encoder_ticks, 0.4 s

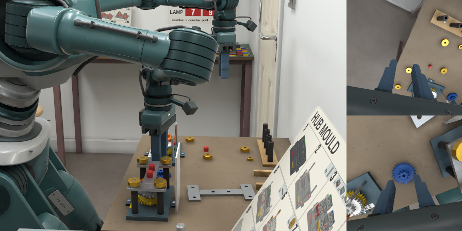R joints 82 26 -109 125 -109 76 -56, 291 -64 52, 0 0 -100, -38 -93 0, 34. L joints 95 46 -95 96 -87 88 -130, 490 226 191, 1 0 -100, 2 -100 0, 28. Torso joints 390. Base. Camera 248 -1188 485, 6 96 -28, 100 -7 -1
2983,2349,805,3468,804,2913,1413,34,3131,2576,971,3136,1061,3055,572,28,390,0,0,2048

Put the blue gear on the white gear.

2945,2342,776,3436,755,2887,1409,34,3131,2576,971,3137,1061,3055,572,28,390,0,0,2048
